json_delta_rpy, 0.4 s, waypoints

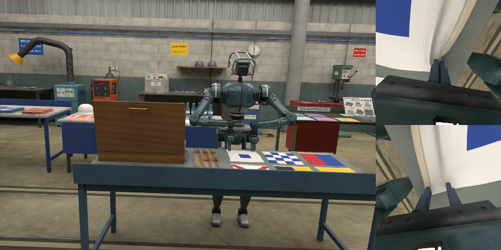R 257 -93 12, -1 0 -100, 100 0 -1, 37. L 262 97 4, 2 -1 -100, -100 0 -2, 2. Base. Camera 2496 -443 663, -98 0 -20, -1 100 3

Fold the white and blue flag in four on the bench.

{"right": {"position": {"x": 2.0, "y": 0.0, "z": -4.0}, "rotation": {"roll": -0.1, "pitch": -0.1, "yaw": -0.3}, "grip": 0.40}, "left": {"position": {"x": 0.1, "y": 0.0, "z": -0.4}, "rotation": {"roll": 0.1, "pitch": 0.1, "yaw": -0.2}, "grip": 0.00}, "base": {"forward": 0.0, "left": 0.2, "turn_left": 0.0}}
